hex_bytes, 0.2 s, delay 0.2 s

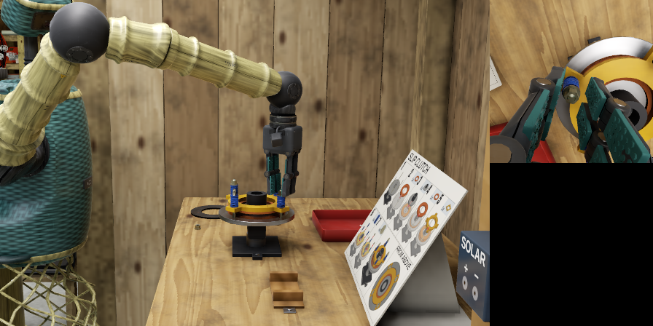R 90 340 1469, 0 100 0, -86 -1 52, 26. Base. Camera 512, 0 19 98, 100 -1 0

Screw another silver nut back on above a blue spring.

71C9287347F47F34CFBE3800800800
